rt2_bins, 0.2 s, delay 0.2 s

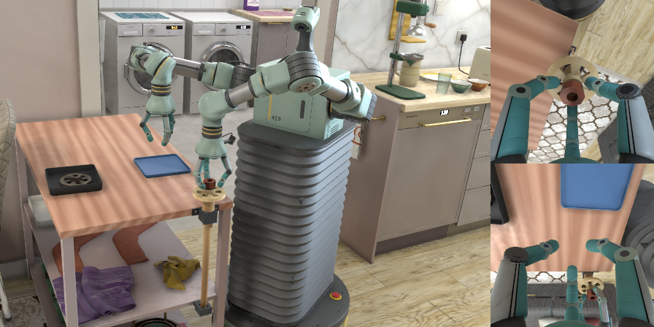R 388 -315 163, 0 0 -100, -50 87 0, 48, tips 0 -32 147, 28 16 147, -28 16 147. L 438 -82 93, -1 0 -100, -33 94 1, 44, tips 0 31 146, 26 -15 146, -26 -15 146. Base. Camera 1716 757 784, -81 -46 -38, -51 85 7

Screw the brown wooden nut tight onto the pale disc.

0 128 128 128 128 128 128 169 128 128 128 128 128 128 128 128 128 128 128 128 127 127 146 175 128 128 128 128 128 128 128 128 128 128 128 128
